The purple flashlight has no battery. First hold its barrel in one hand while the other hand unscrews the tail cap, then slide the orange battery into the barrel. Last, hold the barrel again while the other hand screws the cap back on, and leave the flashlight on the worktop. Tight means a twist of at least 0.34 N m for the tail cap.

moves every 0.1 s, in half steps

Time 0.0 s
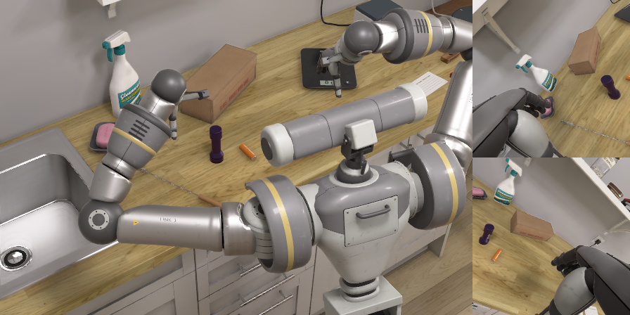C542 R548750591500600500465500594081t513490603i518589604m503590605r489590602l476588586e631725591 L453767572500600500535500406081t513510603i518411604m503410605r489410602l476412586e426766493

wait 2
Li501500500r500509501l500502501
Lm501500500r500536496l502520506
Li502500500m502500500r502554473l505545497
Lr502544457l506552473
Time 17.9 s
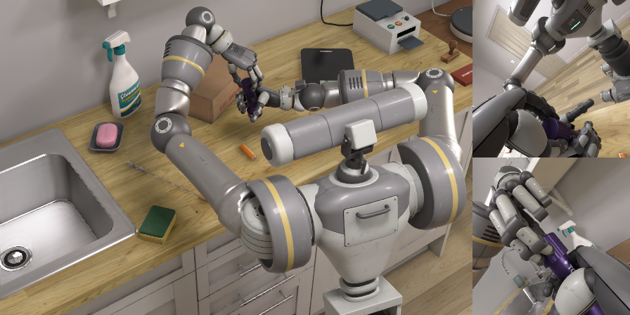C542 R493784610425512435434484573034t509483600i516528590m504531586r492529584l483532586e617769610 L499772616520598507411515544026t514479605i520442605m506440605r492464547l482465542e456764558

Ri502489487m500491487r501491487l503492493
Ri503491488m500494488r501492487l503496495
Ri502495491m500497490r501495489l503497495
Rm500499492r500498491l503498496
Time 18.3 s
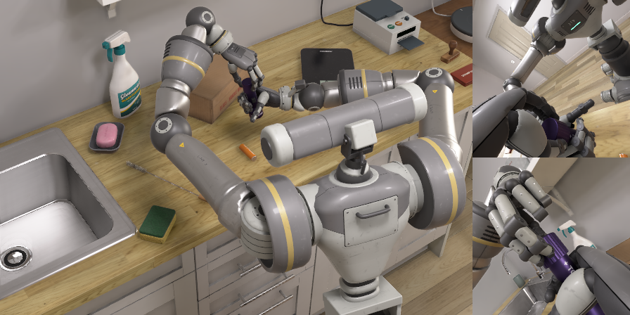C542 R493784610425512435434484573026t509483600i518519577m504523571r493521570l485525578e617768610 L499772616520598507411515544026t513479604i520442605m506440606r492464547l482465542e456764558

Ri499502497m500501494r500500493l502499496
Ri497506500m500502495r500501494l502500496
Ri498508502m500502495r500501494l502500496
Ri498508502m501502495r500501494l502500496
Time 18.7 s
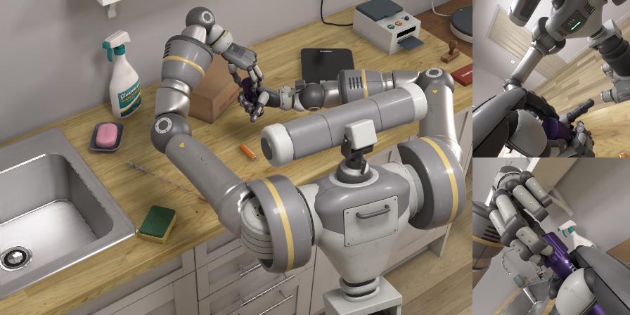C542 R493784609425512435434484573030t509483600i516525577m504525565r493522564l485523573e617768610 L499772616520598507411515544026t513479604i520442605m506440605r492464547l482465542e456764558

Ri499507501m501502495r500501494l502499495
Ri499504498m501502495r499501493l501499495
Rm501502494r499500492l501499495
Ri500501499r499500491l501499494
Ri500501500r499500491l502500494 Lt502480494m499514495
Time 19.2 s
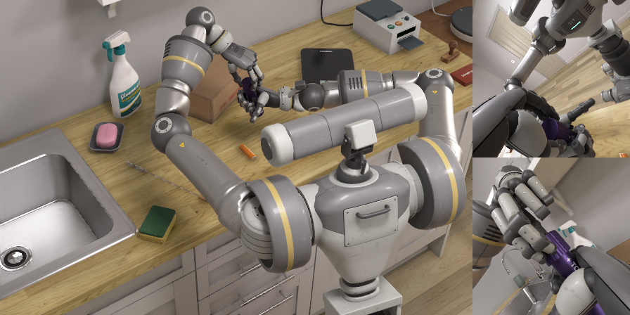C542 R493784609425512435434483573034t509483600i515531576m505527562r493523561l485522568e617769610 L499772616520598507411515544025t512479604i520442605m506440606r492464547l482465542e456764558

Rr499500491l503500494
hold
Rt497501500l502501495
Rl502500494
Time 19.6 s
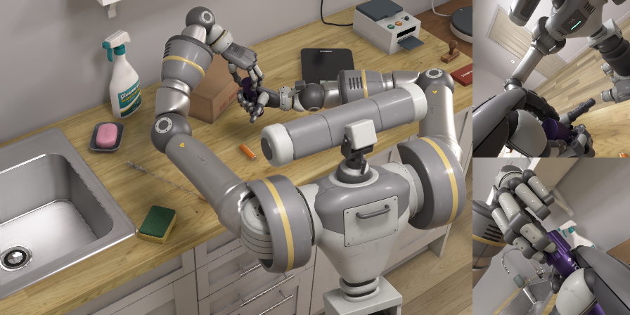C542 R493784609425513435434483573034t509483600i515532576m505527562r493522560l485523565e617769610 L499772616520598507411515544025t512479604i520443605m505440605r492464547l482465542e456764558

Rt498508503
Rt503520504
Rt504527505
Rt505534503
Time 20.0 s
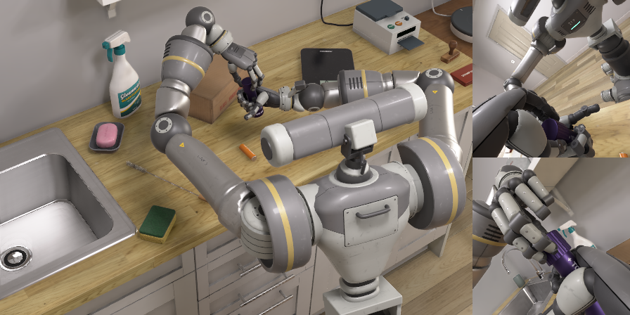C542 R493784609425513435434484573013t510505605i515532576m505527562r493522559l485523565e617769610 L499772616520598507411515544025t512479604i520443605m505440605r492464547l482465542e456764558

Rt505536500
Rt505540493
Rt502539488 Lt504478493i498508498m500512496
Rt499539483r499500493 L499500498500500500500
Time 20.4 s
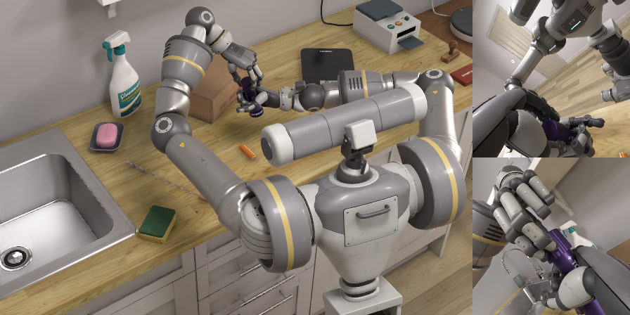C542 R493784609425513435434483573000t510534603i516534577m505529562r493522559l486524565e617769610 L499771616520598507411515544025t511480605i520444605m505441605r492464547l482465542e456764558

Rt501536479i499498498
Rt504533478r499500494
Rt506531478
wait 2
Lt504484496i500505499m500509497
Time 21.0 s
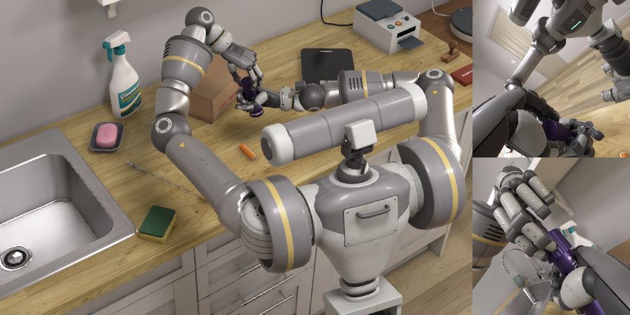C542 R493784609425513435434483573000t506545596i516535577m505531562r493522559l485524565e617769610 L499771616520598507411515544025t511480605i519444605m505441605r492464547l482465542e456764558

Lt501495499i500501499m500503499
Lt500501500i500499500m500499500
hold
Lt501500500i500499500m500499500
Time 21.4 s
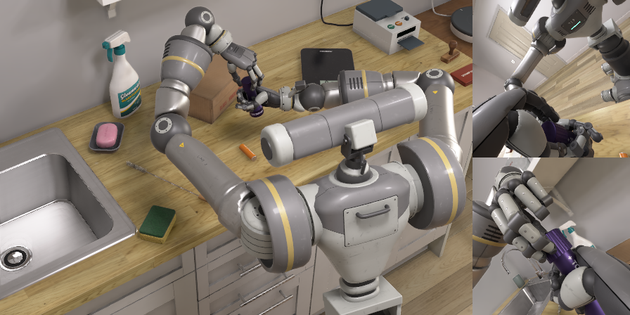C542 R493784609425512435434484573000t506546595i516535577m505531562r493522559l486524565e617769610 L499771616520598507411515544029t511482605i519443605m505439605r492464547l482465542e456764558

Lt501500500i500498500m500499500
Lt501503500i500496500m500497500
Lt501506500i500493501m500493500r500500501l500500502
Lt501509500i500490500m500491500r500502505l500501502
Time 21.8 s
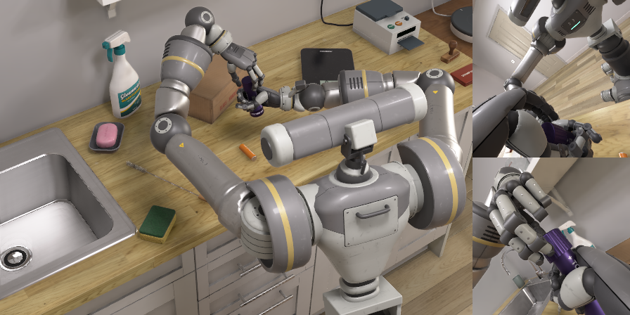C542 R493784610425512435434484573000t505546595i516535577m505531562r493522559l486524565e617769610 L499772616520598507411515544038t512486605i520437606m505434605r492464547l482465543e456764558

Lt501510500i500489500m500489500r500501504l500502505
Lt501510500i500489500m500489500r500502505l500501503
Lt500509500i500490500m500491500r500501504
Lr500501504l500500501
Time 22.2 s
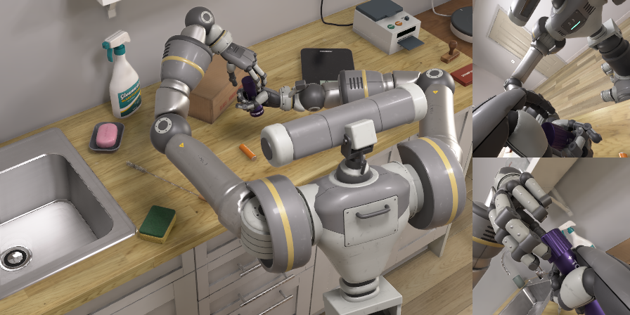C542 R493784610425512435434484573000t505546595i516535577m505531562r493522559l486524565e617769610 L499772616520598507411515544062t512497605i520424606m505422605r492466554l482467547e456764558

Lm500499500r500500502l500500501
L500500500504500498500r500500501
L500500500518504486500l501500501
R497500499503500501500 L500500500530508474500l501501502
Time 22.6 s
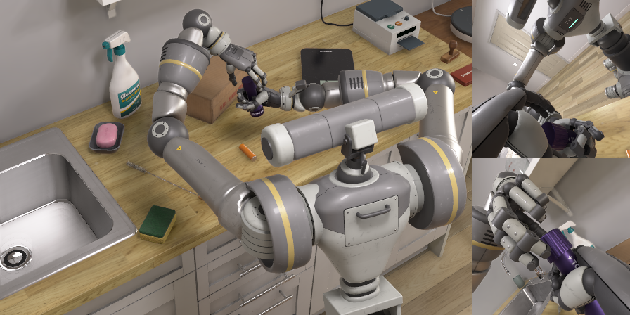C542 R494784610425512435434483573000t505546595i516535577m505531562r493522559l486524565e617769610 L499771617528595516413517547065t512499605i520422605m505422605r492466555l482467548e454765556

L499502498536508471500
R498500501503500503500 L502502499537508471500
L502500499537510469500l500500501e477540473
R499500498503502501500 L500502500535510470500
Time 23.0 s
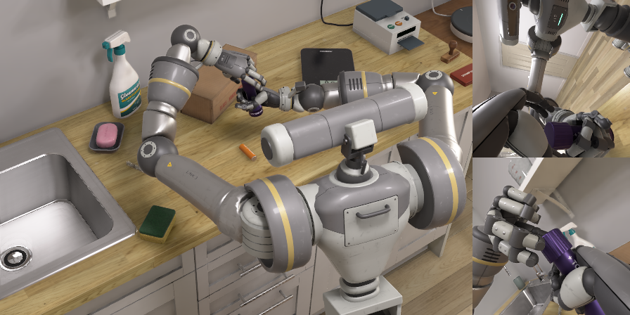C542 R493784610424512436435481573000t505546595i516535577m505531562r493522559l486524565e617770610 L500771617550578537422522558065t512499605i520422605m505422605r492466555l482468550e448775551

R499500498503502501500 L500502500535508470500
R498500501503500501500 L501504502535508470500
R498500501503500503500 L501504502536510471500
R499500498503500503500 L503504501536510471500
